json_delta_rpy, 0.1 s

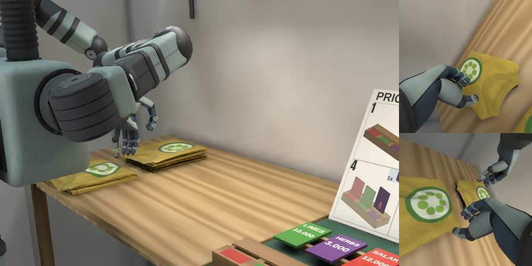R 364 206 84, -12 8 -99, 86 50 -7, 31, tips 13 17 105, 18 61 105, 4 61 106, -11 62 102. L 496 297 116, -10 1 -99, -97 20 10, 32, tips 13 -17 104, 18 -62 105, 3 -61 105, -10 -62 102. Base. Camera -329 -1055 465, 59 77 -23, 79 -62 -5

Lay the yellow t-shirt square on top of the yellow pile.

{"left": {"position": {"x": -10.6, "y": 2.1, "z": -10.6}, "rotation": {"roll": -0.3, "pitch": 0.9, "yaw": -1.1}}}
